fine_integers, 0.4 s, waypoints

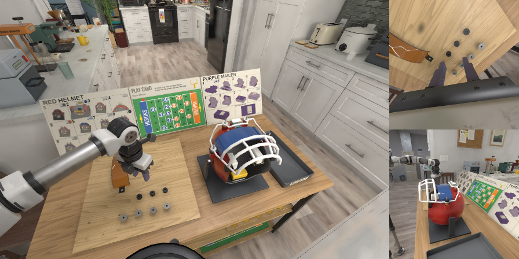R 627 3 164, 0 0 -100, -75 -66 0, 40. Base. Head -25 43. Camera 245 -35 702, 66 -31 -68, -43 -90 0
62652,280,16356,-28631,12865,29,3972,0,0,0,-4428,7507

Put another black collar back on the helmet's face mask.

63227,4120,7336,-29181,11478,59,3972,-4,-7,0,-4456,7504
